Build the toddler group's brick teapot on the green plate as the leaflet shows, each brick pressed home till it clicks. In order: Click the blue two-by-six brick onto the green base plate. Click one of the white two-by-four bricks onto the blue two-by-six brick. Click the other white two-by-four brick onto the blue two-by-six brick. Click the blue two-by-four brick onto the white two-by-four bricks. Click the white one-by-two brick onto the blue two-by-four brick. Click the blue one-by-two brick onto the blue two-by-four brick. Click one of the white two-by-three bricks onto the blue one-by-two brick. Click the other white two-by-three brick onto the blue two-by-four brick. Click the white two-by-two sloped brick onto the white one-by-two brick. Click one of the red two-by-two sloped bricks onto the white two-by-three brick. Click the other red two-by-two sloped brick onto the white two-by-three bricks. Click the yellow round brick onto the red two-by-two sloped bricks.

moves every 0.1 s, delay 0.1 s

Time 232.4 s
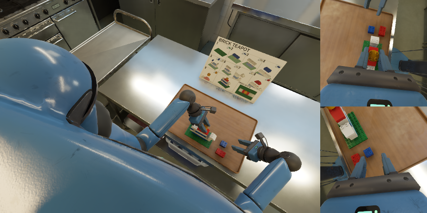C561 R601695297463579549580500560046e561653218 L561684315553578466446500416030e472653282

hold
hold
L499501500
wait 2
L500501499
L501501498
hold
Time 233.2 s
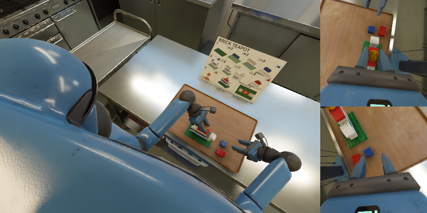C561 R601695297463579549580500560046e561653218 L561684315553578466446500416030e472653282

L502501498
hold
L501501498
hold
hold
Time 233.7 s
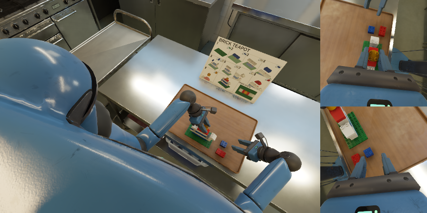C561 R601695297463579549580500560046e561653218 L561684315553578466446500416030e472653282

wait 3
L501504499
L500507500
L500509500
L500508500500500501500
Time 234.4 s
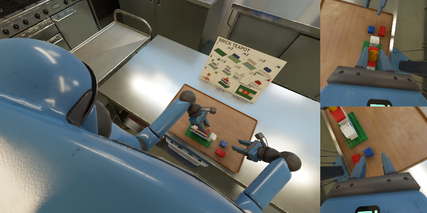C561 R601695298463579549580500560046e561653219 L561685316553578466446500416030e473653282

L500508500
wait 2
L500505500
L500502500
L500501500500500500500
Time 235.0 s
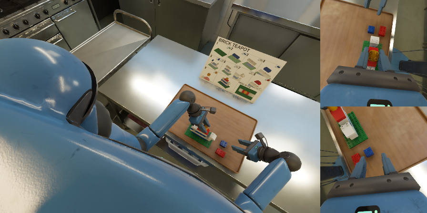C561 R601695298463579549580500560046e561653219 L561685316553578466446500416030e472653282

L500501500500500500516
hold
hold
hold
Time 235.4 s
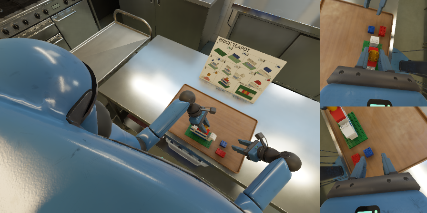C561 R601695297463579549580500560046e561653218 L561685315553578466446500416034e472653282

hold
hold
L499498500
L496494502
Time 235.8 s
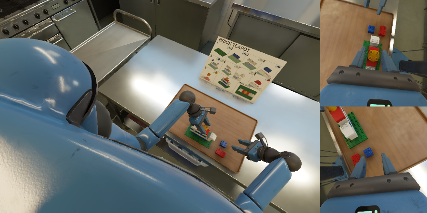C561 R601695297463579549580500560046e561653218 L561685315553578466446500416046e472653281

L492490506500499500500
L483488514500497500500
L474489522500495501500
L468498529500493501500
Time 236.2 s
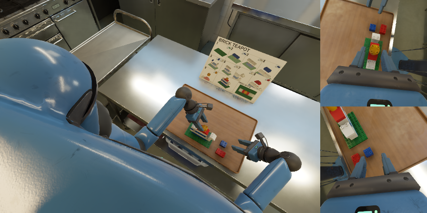C561 R601695297463579549580500560046e560653218 L553680321554578468449500414046e470653282

L467508533500491501500
L467516533500490501500
L468520533501490501500
L470521532501490501500
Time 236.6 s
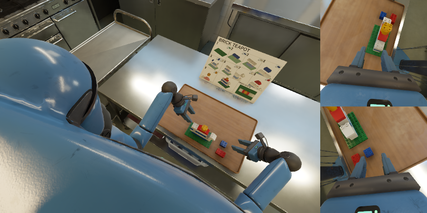C561 R601695297463579549580500560046e561653218 L539686336557578476462500407046e467654281

L472520530501490501500
L475518526500492501500
L480514522500493500500
L486509515501495500500
